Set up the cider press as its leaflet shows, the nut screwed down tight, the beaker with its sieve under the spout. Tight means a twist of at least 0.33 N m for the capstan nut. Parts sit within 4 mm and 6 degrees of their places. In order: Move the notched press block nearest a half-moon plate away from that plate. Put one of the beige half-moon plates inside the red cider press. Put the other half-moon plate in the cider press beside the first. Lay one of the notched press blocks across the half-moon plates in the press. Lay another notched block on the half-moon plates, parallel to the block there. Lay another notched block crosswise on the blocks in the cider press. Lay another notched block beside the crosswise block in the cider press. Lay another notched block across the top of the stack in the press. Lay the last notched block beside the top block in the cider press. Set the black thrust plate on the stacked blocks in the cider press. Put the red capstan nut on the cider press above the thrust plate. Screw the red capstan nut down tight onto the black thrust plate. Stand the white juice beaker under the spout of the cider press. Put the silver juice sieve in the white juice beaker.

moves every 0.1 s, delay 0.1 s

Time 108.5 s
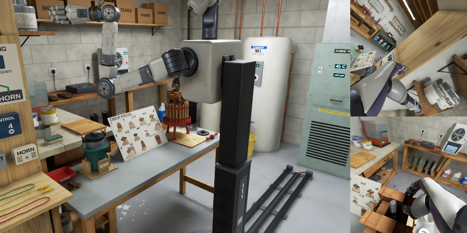C518 R504602749472590467424500565023t515528624i523566625m506566625r490543556l478542551e582567682 L381477557421500562562499579096t515512623i521394624m504394625r487393622l472396602e430560546

R500506500
R500505500
R500505500
R500505500
hold
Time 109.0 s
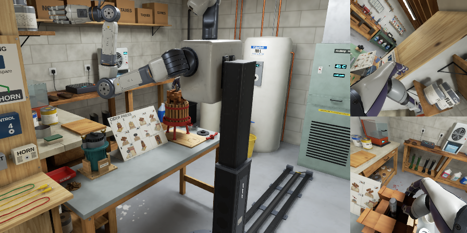C518 R504605749472590467424500565023t515528624i523566625m506566625r490543556l478542551e581568682 L382477557421500562562499579096t515512623i521394624m504394625r487393622l472396602e430560546

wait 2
Rt501522493
R500502500t500517495i499493498m499492497
Rt500506498i500497499m500497499
Rt500499500i500501500m500501500
Rt500497500i500503500m500503500
Rt500495500i500505500m500505500
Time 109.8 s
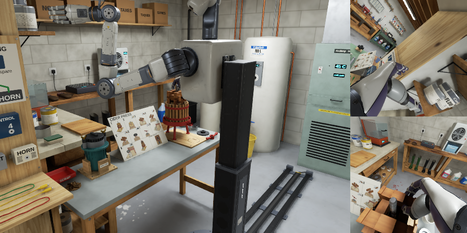C518 R504606749472590467424500565026t515526624i524567625m506567625r490543556l478542551e581568682 L382477557421500562562499579096t515512623i521394624m504394625r487393622l472396602e430560546

R500500500t500494500i500506500m500505500r500498504l501498503
Ri500503501m500505501l500499503
Rt500498501m500504501r500498506l500499504
R501498500m500501500
R503488503m500501500r500500504
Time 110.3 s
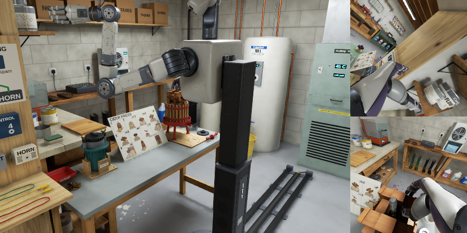C518 R505606749472590467424500565038t514520624i524573626m506573625r490541561l478541555e581568682 L382477557421500562562499579096t515512623i521394624m504394625r487393622l472396602e430560546

R507478505t501495500i500506500m500505500r500500502l500500502
R518474499504497499500t501489500i500512500m500511501r500500502
R531476489508494497500m500509500r500500502e541492497
R539481474511491496500l501500501
R539486462514489496500r500499501
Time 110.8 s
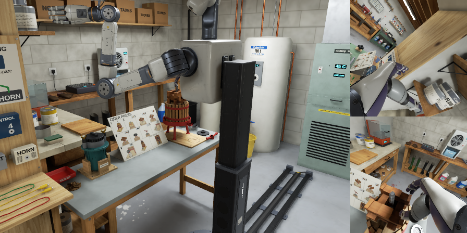C518 R514595747477593473421498561058t515511625i524583626m506583625r490541565l478540557e590565682 L381477557421500562562499579096t515512623i521394624m504394625r487393622l472396602e430560546

R528495457514488497500m500501500e564479482
R516502457513489497500l500499501
R508508459512490498500
R504513460512489499500
R501517462512489499500l501500501e524491485
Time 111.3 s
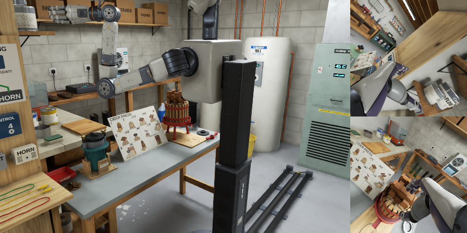C518 R526595726485599495410489542060t515509625i524584626m506584625r490540566l478539559e621553674 L382477557421500562562499579096t515512623i521394624m504394625r487393622l472396602e430560546

R500520462513489500500e518513481
R500527457515488501500e519526474
R499533452517487502500
R498537450518487502500
R497540451517487503500
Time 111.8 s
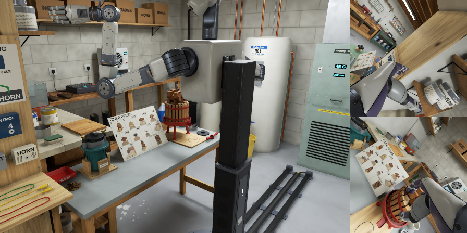C518 R526611701481596522403478513060t515509625i524584626m506584625r490540566l479540559e634562659 L382477557421500562562499579096t515512623i521394624m504394625r487393622l472396602e430560546

R496542452513489503500
R496543454509492503500
R496543457
R495540461501499501500
R495532468
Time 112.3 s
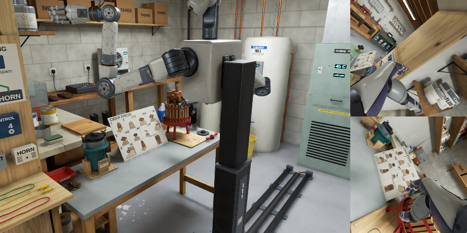C518 R524633678474591533404473498060t515509625i524584626m506584625r490540566l479540559e636581639 L382477557421500562562499579096t515512623i521394624m504394625r487393622l472396602e430560546

R497524476
R499513487
hold
R500501500
hold
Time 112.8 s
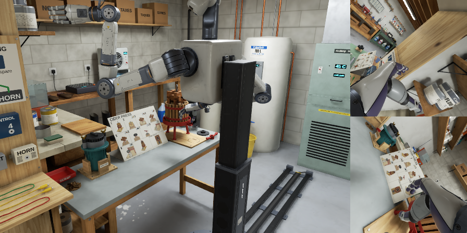C518 R523639672474591533404473498060t515509625i524584626m506584625r490540566l479540559e635585632 L382477557421500562562499579096t515512623i521394624m504394625r487393622l472396602e430560546

hold
B500498500
B500493499
B500488498
B500482498
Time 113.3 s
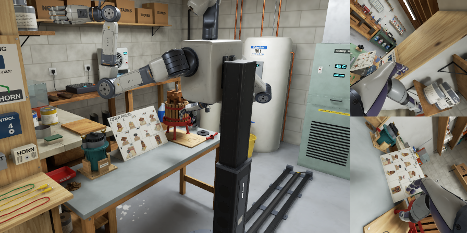C518 R525639673474591533404473498060t515509625i524584626m506584625r490540566l479540559e637585634 L383477559421500562562499579096t515512623i521394624m504394625r487393622l472396602e431560549

B500477498
B500472497
B500468496
B500462495
B500457495
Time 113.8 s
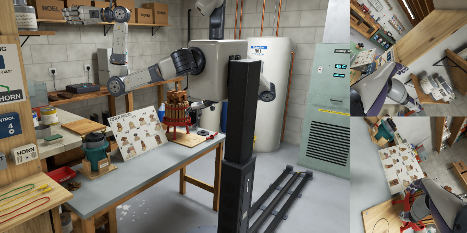C518 R535639684474591534404473499060t515509625i524584626m506584625r490540566l479540559e645585642 L392477572422500563563499578096t515512623i521394624m504394625r487393622l472396602e439560559

B500454495
B500450494
B501446493
B502442493
B501439493
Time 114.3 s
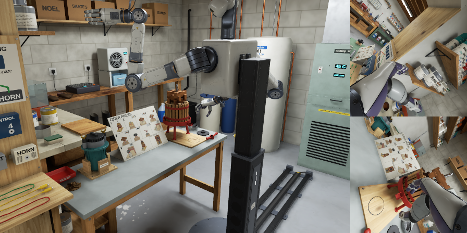C518 R558639708475591534404473502060t515509625i524584626m506584625r490540566l479540559e668585665 L412477599424500565565499576096t515512623i521394624m504394625r487393622l472396602e459560587

B501436493
B503434492
B503432492
B503430492
B504429492
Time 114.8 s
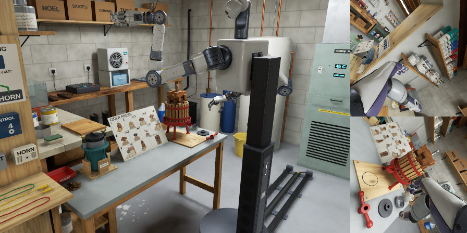C518 R585639737476591535404473505060t515509625i524584626m506584625r490540566l479540559e694585690 L436477633426500567567499574096t515512623i521394624m504394625r487393622l472396602e483560618

B504427491
B505426491
B506426491
B506426491
B506427491
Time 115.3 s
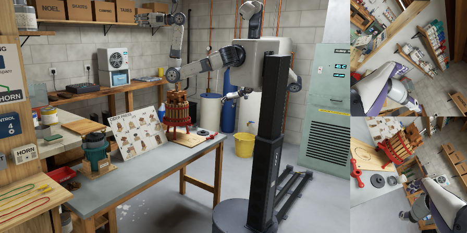C518 R615640769477591535404473508060t515509625i524584626m506584625r490540566l479540559e722585718 L463477670428500569569499572096t515512623i521394624m504394625r487393622l472396602e509560654

B506427492
B507428492
B508430492
B508431491
B508434492
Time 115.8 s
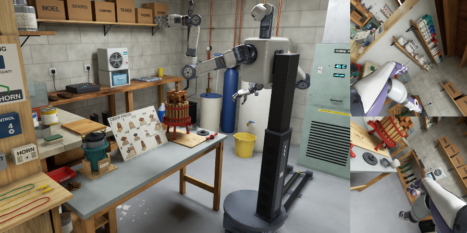C518 R644640799478591536404473511060t515509625i524584626m506584625r490540566l479540559e749585745 L489477705430500572572499570096t515512623i521394624m504394625r487393622l472396602e534560687

B508437492
B508440493
B508443493
B507447494
B507451494
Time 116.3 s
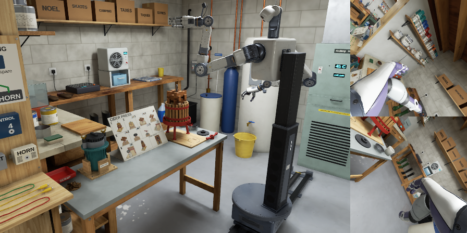C518 R668640825479591537405473514060t515509625i524584626m506584625r490540566l479540559e772585767 L510477734432500573573499568096t515512623i521394624m504394625r487393622l472396602e556560715

B507454495
B506460495
B506463496
B506468496
B505473497
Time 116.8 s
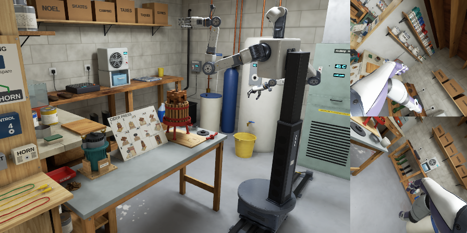C518 R683640840480591537405473515060t515509625i524584626m506584625r490540566l479540559e785585780 L524477752433500574574499567096t515512623i521394624m504394625r487393622l472396602e568560731

B503478497
B503483498
B502489498
B501494499
hold
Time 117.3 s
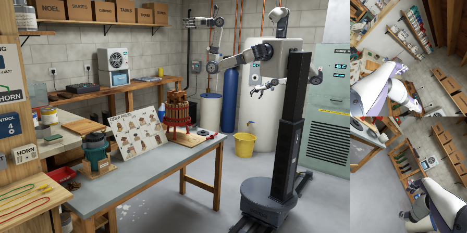C518 R691640848480591537405473516060t515509625i524584626m506584625r490540566l479540559e793585788 L531477762434500575575499566096t515512623i521394624m504394625r487393622l472396602e575560742

hold
hold
hold
hold
hold
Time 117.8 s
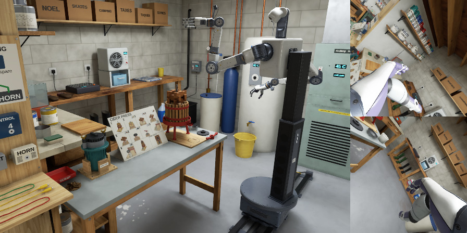C518 R691639848480591537405473516060t515509625i524584626m506584625r490540566l479540559e793585788 L530477761434500575575499566096t515512623i521394624m504394625r487393622l472396602e575560742

hold
hold
hold
hold
hold
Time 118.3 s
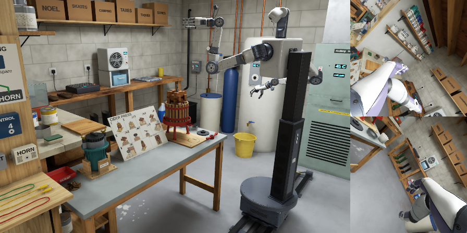C518 R691639848480591537405473516060t515509625i524584626m506584625r490540566l479540559e793585788 L530477761434500575575499566096t515512623i521394624m504394625r487393622l472396602e575560742

Lr500501500
Li501500500m501500500r500518501l500505503
Li502500500r501548490l503533506
Li502500500m502500500r502562461l507560489
Lr502542450l507555459
Lr501515460l502527455
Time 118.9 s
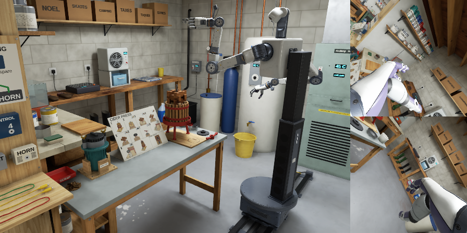C518 R691639848480591537405473516060t515509625i524584626m506584625r490540566l479540559e793585788 L530477761434500575575499566096t515512623i523395624m506394625r489459585l478458589e575560742

Ll501504474
Ll500499491
L500501500t500496501i500506501m500505500r501500497l501499496
L501512500497502500500t500488501i500515501m500512500
L502526500494504501500t500488501i500514501m500512500r500500499
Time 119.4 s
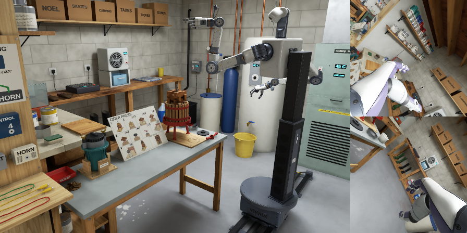C518 R691639848480591537405473516060t515509625i524584626m506584625r490540566l479540559e793585788 L531479762435501576576500565091t515507624i523403626m506400625r490460566l479461560e576562741

L502541500490506502500t500487500i501511500m500512500
L501552501486508502500t500489500i501504500m500511500e511545468
L500558502483510502500t500494500i500504500m500505500e513547460
L500559502481511502500t500499500i500499500m500501500e516544457
L501559503480512503500t500492500i499504500m500503500r500500499l500500499e518539455
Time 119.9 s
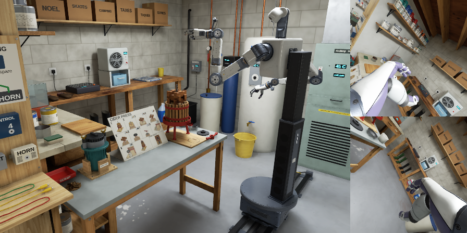C518 R691640848480591537405473516060t515509625i524584626m506584625r490540566l479540559e793585788 L531504763445518582583516553064t515492624i524413626m506413625r490460566l479461560e581580729

L502558503479513503500t500498500i500502500m500503500r500499500e519534452
L502559503477514503500t500491500i500505500m500505500r500500499e519527450
L503559502476515503500t500502500i500501500m501500500r500500501e518521449
L504558500477515503500m500499500e517515450
L505558500476515503500i500499500e515509451
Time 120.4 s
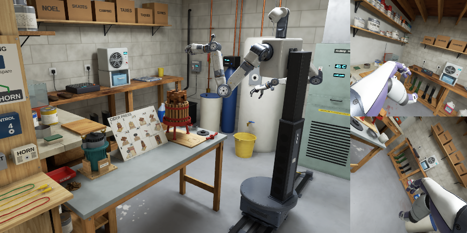C518 R691640848480591537405473516060t515509625i524584626m506584625r490540566l479540559e793585788 L534540764466553578592537515057t515489625i523417626m507416625r490460566l479461559e593599698

L506557500475515503500e513503453
L507559500474515503500e511499456
L507558499475515503500e508496460
L508558499476515503500e506493464
L509558498476515503500
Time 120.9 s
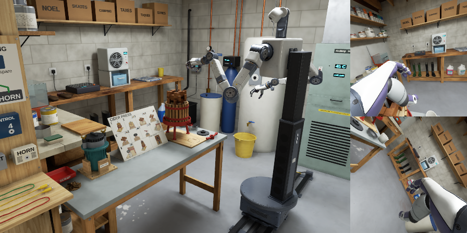C518 R691640848480591537405473516060t515509625i524584626m506584625r490540566l479540559e793585788 L537569763480580556588540475059t515490624i524416626m506416625r490460566l479461559e598599679

L510558498476514503500
L511559497476514503500
L512558497477514503500
L512559497478513503500
L512559496479512503500
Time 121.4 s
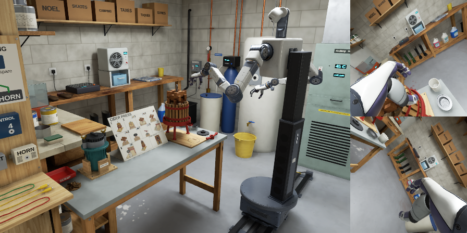C518 R691639848480591537405473516060t515509625i524584626m506584625r490540566l479540559e793585788 L544605760485597518574523436059t515490624i524416626m506416625r490460566l479461559e600593665

L513559496481512503500
L513560496482511502500
L513558496484510502500
L513558495487508502500
L514560494492505501500
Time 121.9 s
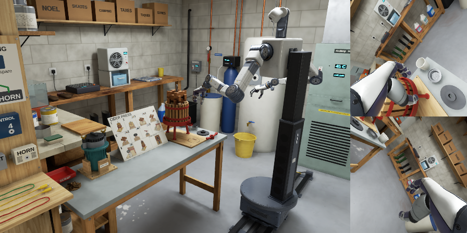C518 R691639848480591537405473516060t515509625i524584626m506584625r490540566l479540559e793585788 L550633757483598491560503420059t515490624i524416626m506416625r490460566l479461559e601593664

L514560494
L514559494
L514559495
L514556497500500501500
L514553500
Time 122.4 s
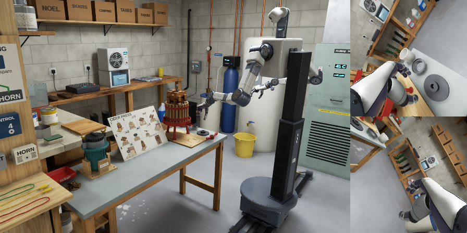C518 R691639848480591537405473516060t515509625i524584626m506584625r490540566l479540559e793585788 L558668754482597487558500418059t515490624i524416626m506416625r490460566l479461559e614602667

L510540502
L505526503
L502513502
hold
hold
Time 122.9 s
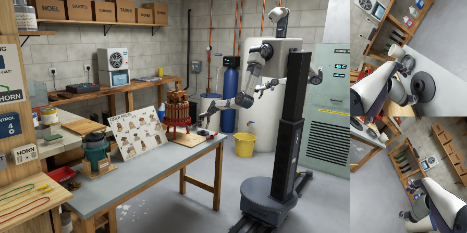C518 R691639848480591537405473516060t515509625i524584626m506584625r490540566l479540559e793585788 L561681755481597487558500418059t515490624i524416626m506416625r490460566l479461559e619606672

hold
L499508500
L499517500
L500521500
L500519501t500495500i500504500m500505500
L499514500
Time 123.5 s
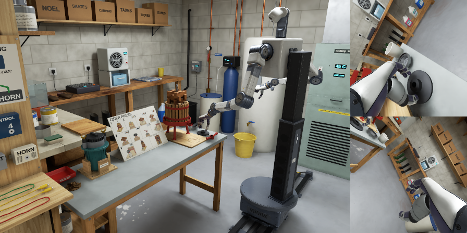C518 R691639848480591537405473516060t515509625i524584626m506584625r490540566l479540559e793585788 L561688755482597487558500418059t515490624i524416626m506416625r490460566l479461559e620608675

L500510500t500495500i500504500m500505500
Lt499500500i500501500m500501500
Lt500494499i500503499m500503499r500500499
Lt501486498i500507499m500507498r500500497l500500498
Lt501483497i500509499m500508498l501500497
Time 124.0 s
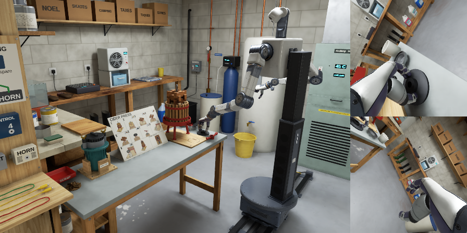C518 R691639848480591537405473516060t515509625i524584626m506584625r490540566l479540559e793585788 L561691755481597487558500418045t515482624i523422625m506423625r490460566l479461559e620608676

Lt501481496i499510499m500510498r500500497
Lt501483496i499508499r500500497l501499498
Lt501481495i499510498m500509498r500500497l500500498
Li499511498m500510498r500500497l500500498
Lt502480495r500500497l500500498
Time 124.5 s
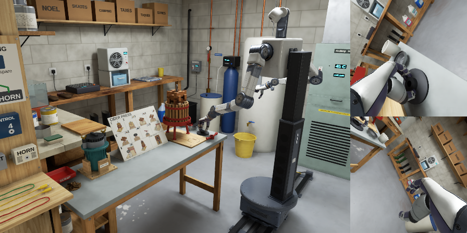C518 R691639848480591537405473516060t515509625i524584626m506584625r490540566l479540559e793585788 L561691755481597487558500418033t515476623i523428625m506428624r490460561l479460555e620608676

Lr500499497l500499498
Ll500499498
hold
L500493500r500499499l500499498
L500480500
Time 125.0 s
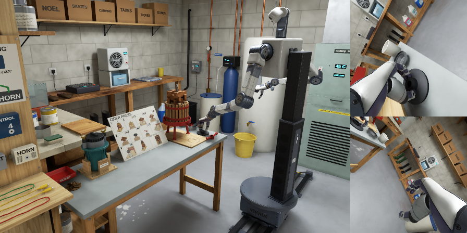C518 R691640848480591537405473516060t515509625i524584626m506584625r490540566l479540559e793585788 L561691755482597487558500418032t516476624i524428625m506429625r490459557l478459552e620608676

L498462503
L498445506r499499499
L496437510e481488487
L494437512
L490438513
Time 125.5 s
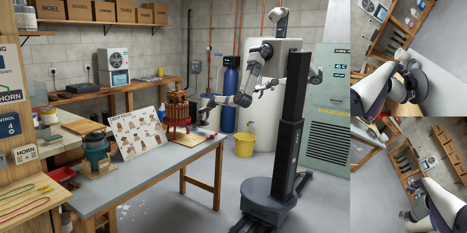C518 R691639848480591537405473516060t515509625i524584626m506584625r490540566l479540559e793585788 L559664758481597487558500418032t516476624i524428625m506429625r490458556l478458551e613603669

L487438513
L484439512
L482439510
L479439507500501500500
L477440505500502500500
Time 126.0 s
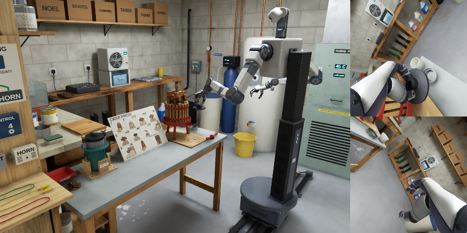C518 R690639848480591537405473516060t515509625i524584626m506584625r490540566l479540559e793585788 L551636763481597487558500418032t516476624i524428625m506429625r490458556l478458551e603599671

L475441503500505499500
L473441501500509500500
L471443496500511500500
L470445492500513500500
L467446488501514500500
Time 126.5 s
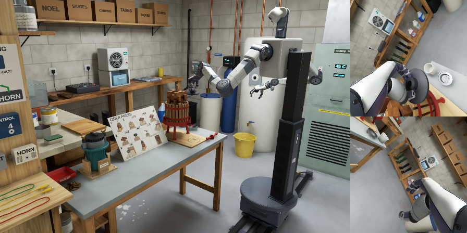C518 R690640848480591537405473516060t515509625i524584626m506584625r490540566l479540559e793585788 L535603763480597490543500410032t516476624i524428625m506429625r490458556l478458551e583583673

L465448483501514500500
L464452477500514500500t500480495m500510497r500499499
L464458472500514500500
L464468466500513500500
L464481460501512500500
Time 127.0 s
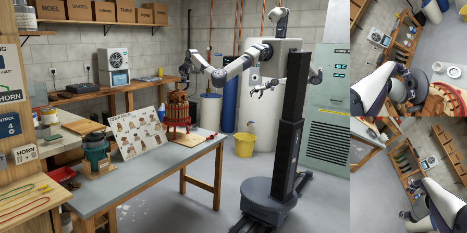C518 R690640848480591537405473516060t515509625i524584626m506584625r490540566l479540559e793585788 L516580750478597496519500402032t516476624i524428625m506429625r490457556l478458550e574567669

L470497463501509500500
L480510473500506500500
L490512485
hold
L501499500
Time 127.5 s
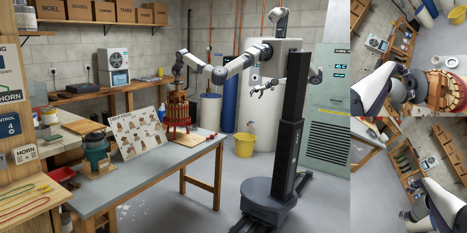C518 R690639848480591537405473516060t515509625i524584626m506584625r490540566l479540559e793585788 L506583737478598499509501400032t516476624i524428625m506429625r490457556l478458550e574565666

L502497501500500501500
hold
hold
hold
L501498500
